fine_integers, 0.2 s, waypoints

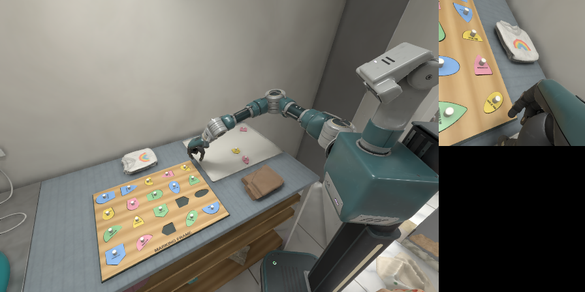R 609 -301 81, 0 -2 -100, 98 -20 1, 16, tips 15 25 124, 15 69 126, 6 43 74, -10 40 66, -21 39 60. Base. Camera 435 457 735, 6 -80 -60, -100 -9 2
60918,-30121,8133,24148,19816,-130,1604,1461,2505,12439,1501,6907,12587,642,4311,7401,-990,3996,6596,-2109,3928,5986,0,0,0

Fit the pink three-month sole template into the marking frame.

55684,-32433,8617,23553,20630,-216,1616,1475,2507,12442,1489,6880,12582,611,4332,7341,-995,4003,6585,-2078,3930,5987,-1,-2,-2
